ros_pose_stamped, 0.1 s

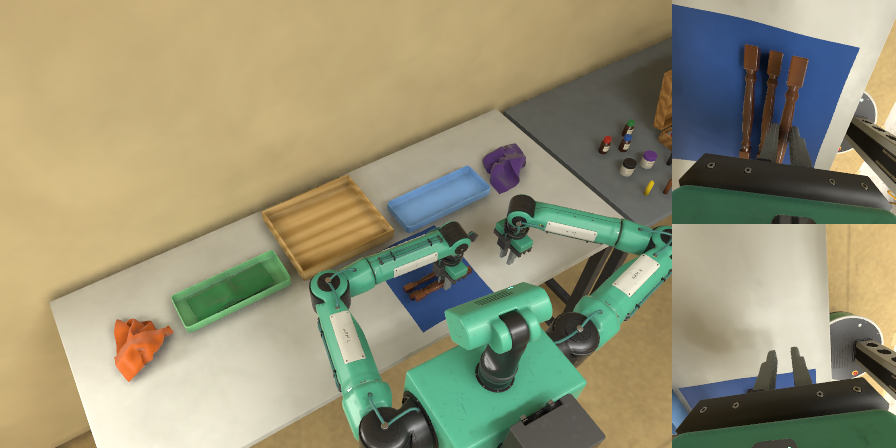R 441 -402 67, 0 0 -100, -100 -5 0, 21. L 462 -195 51, 0 1 -100, -100 -5 0, 16. Base. Camera -326 536 1566, 58 -28 -77, -46 -89 -2
right_pose: {position: {x: 0.4411, y: -0.4018, z: 0.0675}, orientation: {x: 0.725, y: -0.689, z: -0.003, w: 0.001}}
right_gripper: {position: 0.0206}
left_pose: {position: {x: 0.4617, y: -0.1947, z: 0.0506}, orientation: {x: -0.725, y: 0.688, z: 0.001, w: 0.003}}
left_gripper: {position: 0.0157}
base: {forward: 0.0000, left: 0.0000, turn_left: 0.000}

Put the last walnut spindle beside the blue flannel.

right_pose: {position: {x: 0.4412, y: -0.4014, z: 0.0675}, orientation: {x: 0.725, y: -0.689, z: -0.003, w: 0.000}}
left_pose: {position: {x: 0.4620, y: -0.2020, z: 0.0375}, orientation: {x: -0.725, y: 0.688, z: -0.002, w: 0.003}}
left_gripper: {position: 0.0000}
base: {forward: 0.0000, left: -0.0001, turn_left: 0.000}
